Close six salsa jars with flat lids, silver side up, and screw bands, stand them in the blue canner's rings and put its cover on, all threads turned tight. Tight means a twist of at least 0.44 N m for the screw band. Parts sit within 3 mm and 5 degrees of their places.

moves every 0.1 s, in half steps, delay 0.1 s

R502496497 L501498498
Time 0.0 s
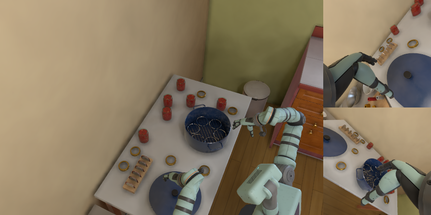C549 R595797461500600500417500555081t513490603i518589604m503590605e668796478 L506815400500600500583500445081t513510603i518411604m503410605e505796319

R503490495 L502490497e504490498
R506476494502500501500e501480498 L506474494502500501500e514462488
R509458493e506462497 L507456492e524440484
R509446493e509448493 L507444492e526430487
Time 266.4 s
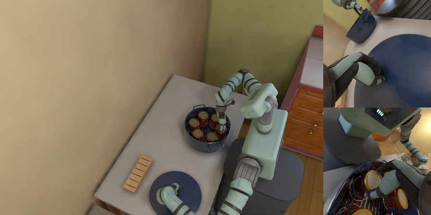C549 R580850506501600500494500400057t513504605i518573605m503574605e624817585 L506869411500600500463500407018t513476603i520444605m504446604e551831344

R504506500
hold
hold
Rt500526497
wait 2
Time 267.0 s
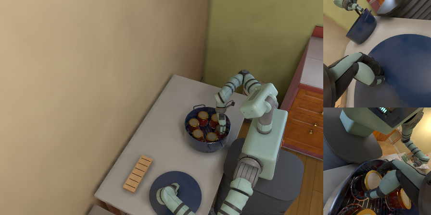C549 R581851506501600500494500400057t513503605i518573605m503574605e625818585 L506869411500600500463500407018t513476603i520444605m504446604e551831345

L503490502
hold
L504490500
hold
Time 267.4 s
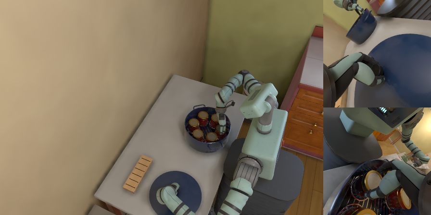C549 R580851506501600500494500400057t513504605i518573605m503574605e625818585 L506869411500600500463500407018t513476603i520444605m504446604e550831344

hold
Rt500521498i500487499m501493499
R502494501t500508500i500495500m500497500
R503474502t500499500i500501500m500501500
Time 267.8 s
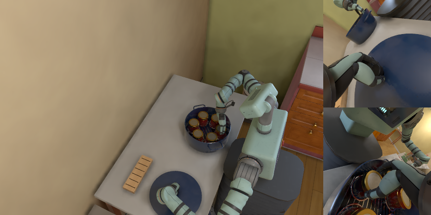C549 R580851506501600500494500400058t513503605i518573605m503574605e625818585 L506869411500600500463500407018t513476603i520444605m504446605e551831344

R502450504500502500500t500499500m500501500
R493436524500518500500t500499500i499502500m500502500
R482434550500534500500t500497500i500504500m500504500 Lt506465482i497526489
R474440580500540500500t500492500i500510500m500509500
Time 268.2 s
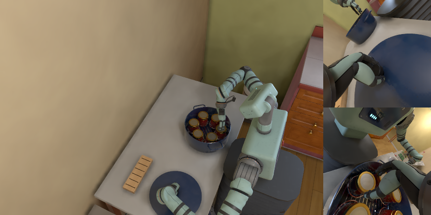C549 R578839512501600500481500402063t513501605i518576605m503577605e629808587 L506869411500600500463500407018t513476603i519444605m504446605e551831344

R469448600499540502500t500489499i500509500m500512500
R473456609501536503500t500493499i500508500
R478460612502534501500i500505499
R484462611502534501500t500499500
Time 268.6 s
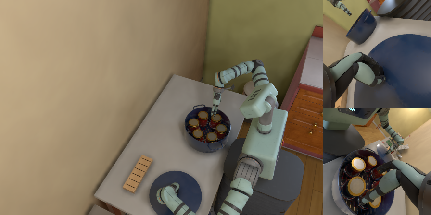C549 R571829534500600499455500411081t513491604i518588605m503588605e644797588 L506869411500600500463500407018t514476604i518444605m504446604e551831344

R488464604502532501500
R492470588503528499500
R496476570503524499500
R498482547502518501500
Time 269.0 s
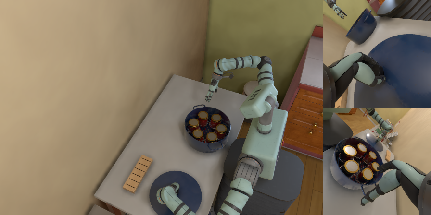C549 R568823554500600500437500423081t513490603i518588604m503589605e652791586 L506869411500600500463500407018t514476604i518444605m504446604e550831344

R499486530502512501500
R501492514
hold
hold
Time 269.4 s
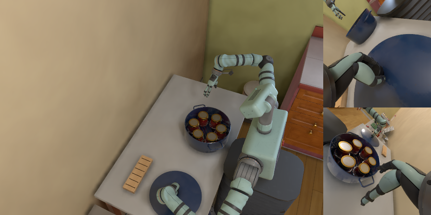C549 R568821558500600501433500426081t513490603i518589604m503589605e653790585 L506869411500600500463499407018t514476604i518444605m504446604e550831344

R496500484500492500500t500504501i500497501m501498500
R488502465500480500500i500498501m501499500
R477510445500464500500t500512503i499493502m500497500
R468516423500450500500t500501500i500498500m499500500
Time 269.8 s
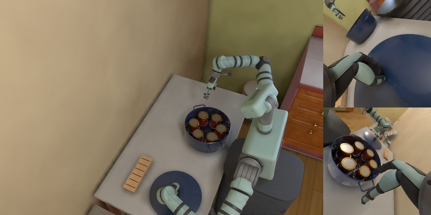C549 R565823551500600501445501417078t513495605i518585606m504587605e644795587 L506869411500600500463499407018t514476604i518444605m504446604e550831344

R463522409500442500500t500508501i500495501m500496500
R461526401500442500500t500496499i500503499m500498500
R461528396499446502500t500502500i500502499
R463530397497448501500t500495499i500506498
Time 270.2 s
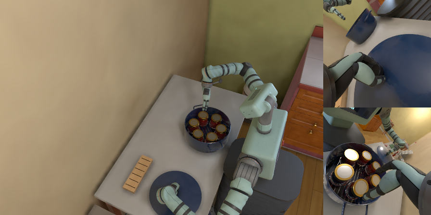C549 R556829529500600501484501401072t513498605i517580607m503584605e618806585 L506869411500600499463499407018t514476604i518444605m504446604e550831344

R465532398498446499500
R463534402499444502500
R467536411499444502500
R475536425499446502500
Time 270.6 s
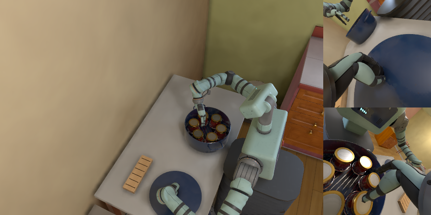C549 R547837508501600501527500404076t513495605i517581607m503584605e593812572 L506869411500600500463499407018t514476604i518444605m504446604e551831344

R483534446499450502500
R491530464499456502500
R497522482499468502500 Lt503465482
R500514493499482502500
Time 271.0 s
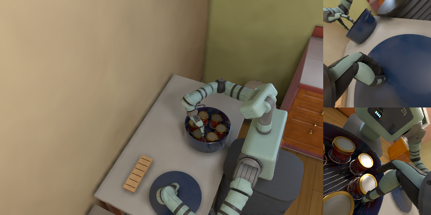C549 R544844499501600500555500416076t513495605i517581607m503584605e584815563 L506869411500600500463500407018t514476604i518444605m504446604e551831344

R503506499499492502500
R503500502
hold
hold
hold
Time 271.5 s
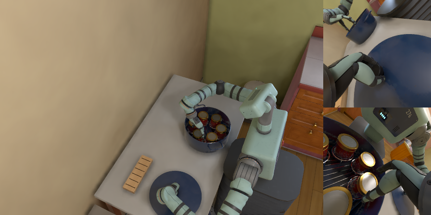C549 R544845498500600500560500420076t513495605i517582606m503584605e582816561 L506869411500600500463500407018t513476604i518444605m504446604e551831344

hold
hold
R505496503
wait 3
R504510500502500501500t500501500i500501499m500498500
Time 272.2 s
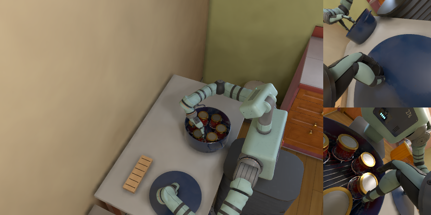C549 R544845498500600500560500420076t513494605i517582606m503584605e582816561 L506869411500600500463500407018t513476604i518444605m504446604e551831344

R504524500t500506501
R504528500t500501500i500504499
R504522500t500502500i500504499
R503512499500500500500t500511501i500498500m500496500
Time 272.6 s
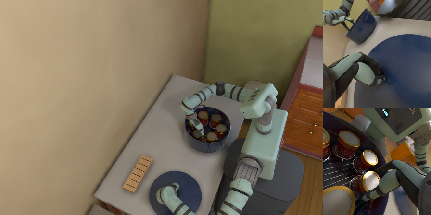C549 R544851498500600501560501420072t513497605i517582606m503583605e583820560 L506869411500600500463500407018t513476604i518444605m504446604e551831344

Rt500499500i500500499m500500499
Rt500504500i500499500m500498500
Rt500493499i500502499m500502500
Rt500497499i500500499m500497500
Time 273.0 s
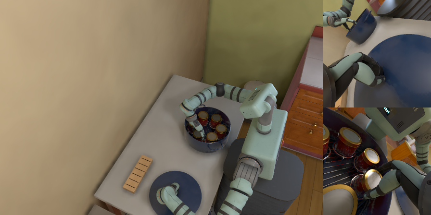C549 R544852498500600501560500420067t513501605i517582606m503581605e583820560 L506869411500600500463500407018t513476604i518444605m504446604e551831344

Rt500503499i500494499m500491500
Rt500509499i500489499m500488500
Rt500510500i500489500m500495500
Rt500503501i500499501m500499500
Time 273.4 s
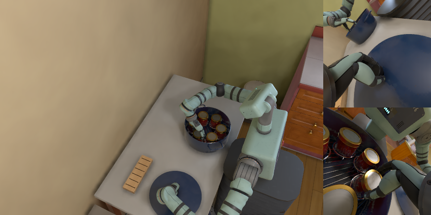C549 R544852498500600501560501420060t513501604i517575605m503574605e583820560 L506869411500600500463500407018t513476604i518444605m504446604e551831344

Rt500514501i500495501m500497500
Rt501524499i500488500m500494499
Rt501525498i500485499m500492499
Rt501524498i500484499m500491499
hold
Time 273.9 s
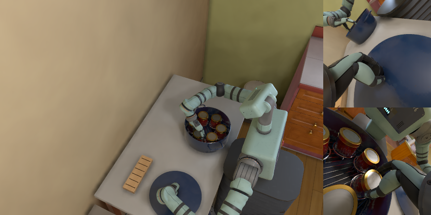C549 R544852498500600501560501420058t513504605i518575606m503574605e583820560 L506869411500600500463500407018t513476604i518444605m504446604e551831344

R503496502
R505494503
hold
R505496503
R507496504
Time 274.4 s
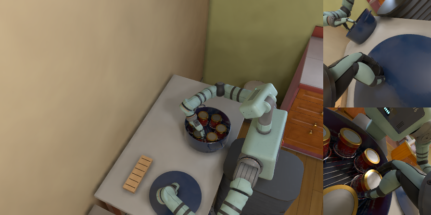C549 R544852499500600501560501420058t513504605i518575606m503574605e583820560 L506869411500600500463500407018t513476604i518444605m504446604e551831344

hold
R504498500
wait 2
R503496502t501518499i499488500m501493499
R503490502t500506500i500496500m500498500
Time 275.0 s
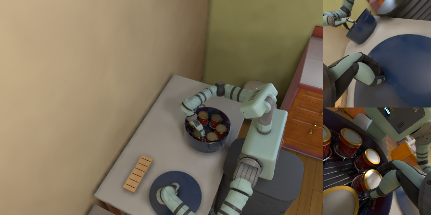C549 R544852499500600501560501420058t513504605i518575606m503574605e583820561 L506869411500600500463500407018t513476604i518444605m504446604e551831344

R504472500t500499500i500501500m500501500
R508450502t500499500i500501500m500501500
R527446521498496503500t500499500i500502500m500502500
R551456544496494507500t500496500i500505500m500506500
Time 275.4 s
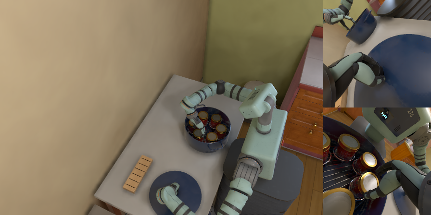C549 R545845499499600500560501420061t512502605i518576606m503575605e583816561 L506869411500600500463500407018t513476604i518444605m504446604e551831344

R574472567494494506500t500493500i500508500m500509500
R588486579496494502500
R590496580499494497500
R585502576502494497500e593440555
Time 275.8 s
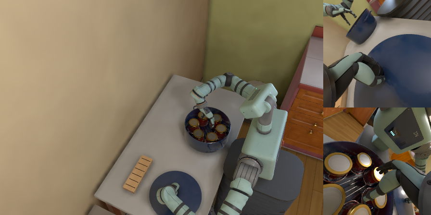C549 R561840514495600497563501423076t512495605i518584605m503584605e597813575 L506869411500600500463500407018t513476604i518444605m504446604e551831344

R574510564505494496500e586378543
R559514553e567372521
R537516536503498495500e537434508
R520516517503498495500t500499500e509486501
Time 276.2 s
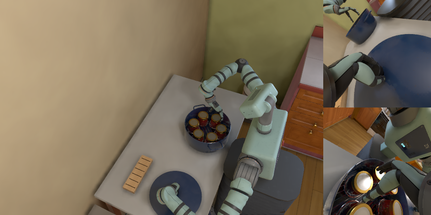C549 R575843527498600500566501425077t512495605i518584605m503584605e617791584 L506869411500600500463500407018t513476604i518444605m504446604e551831344

R509512508
hold
R504500500
R504498500500498500500
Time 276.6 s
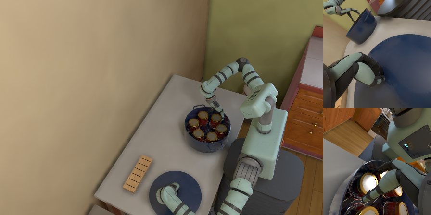C549 R576845528500600501566501425078t512494605i518584605m503584605e617791584 L506869411500600500463500407018t513476604i518444605m504446605e551831344

hold
hold
hold
hold
R503512499t500501500
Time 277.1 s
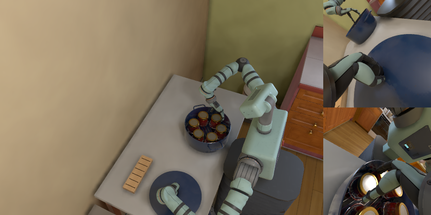C549 R576845528500600501567501426078t512494605i518584606m503584605e617791584 L506869411500600500463500407018t513476604i518444605m504446605e551831344

R503524499t500507502i500495501m500498500
R503526499498500499500t500501500i500498500
R504522500t500506501i500497501m500498500
R504512500t501514501i500492501m500495500
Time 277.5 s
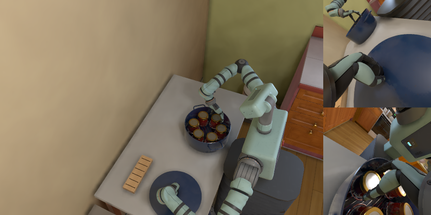C549 R576851528501600500567500426072t512498605i518581606m503583605e616795584 L506869411500600500463500407018t513476604i518444605m504446605e551831344

Rt500499500i500500499m500499500
Rt500504501i500497500m500498500
Rt500492498i500505499m500502500
Rt500495498i500501499m500498500
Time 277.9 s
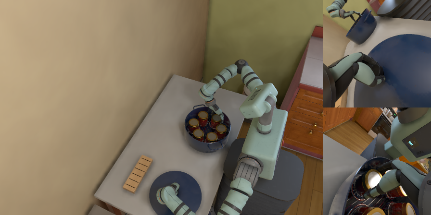C549 R576852528500600500567500426066t513501606i518579606m503581605e616795584 L506869411500600500463500407018t513476604i518444605m504446605e551831344

Rt500501498i500494499m500492500
Rt500509500i500490500m500488500
Rt500511500i500495500m500494500
Rt500501500i500499500m500500499
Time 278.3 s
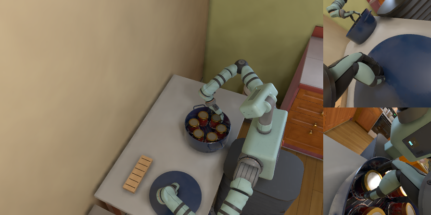C549 R576852528500600500567500426061t513501604i518575605m503575605e616795584 L506869411500600500463500407018t513476604i518444605m504446605e551831344

Rt500510500i500494500m500498499
Rt501520500i499487500m500493499
Rt501526498i499483499m500491499
hold
Rt501526497i499483498m501490499
R502496501
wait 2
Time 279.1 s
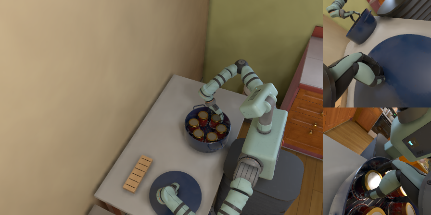C549 R576852528500600500567500426058t513503605i518573605m503574605e616795584 L506869411500600500463500407018t513476604i518444605m504446605e551831344

R503496499
hold
R503496499
R503498499
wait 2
Rt501520499i500487499m500493499
Rt500507500i500496500m500498500
Rt500499500i500501500m500501500
Rt500499500i500501500m500501500
Rt500499500i500502500m500502500
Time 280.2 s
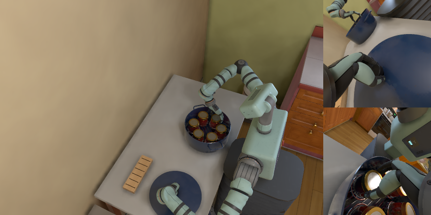C549 R576852528500600500567500426063t513500604i518576605m503576605e616796584 L506869411500600500463500407018t513476604i518444605m504446605e551831344

Rt500498500i500502500m500502500
Rt500495500i500507500m500506500
Rt500494500i500508500m500508500
Rt500496500
Rt500499500
hold
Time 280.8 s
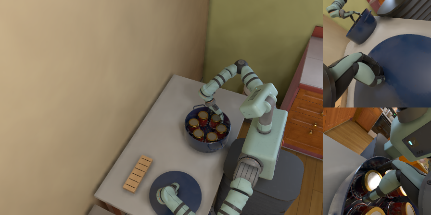C549 R576852528500600500567500426077t512494604i518584605m503584605e616796584 L506869411500600500463500407018t513476604i518444605m504446605e551831344

R504496500 Lt503465482m500513494
R504490500
R503470502
R502452504502506504500
R497446512512528514500
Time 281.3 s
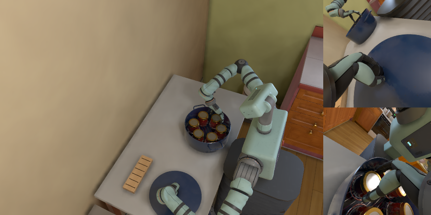C549 R576849528500600500567500426077t512495604i518584605m503584605e616794584 L506869411500600500463500407018t512476603i518444604m503446604e551831344

R490450524523550525500
R480452542525562524500
R470452559522566518500
R461452579514570508500
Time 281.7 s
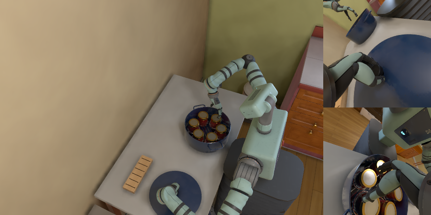C549 R572838533489598516539519410077t512495604i518584605m503584605e626786585 L506869411500600500463500407018t512476603i518444604m503446604e551831344

R454450594502572501500
R456454595488570500500
R464460588478566498500
R474466573471556502500e519496499
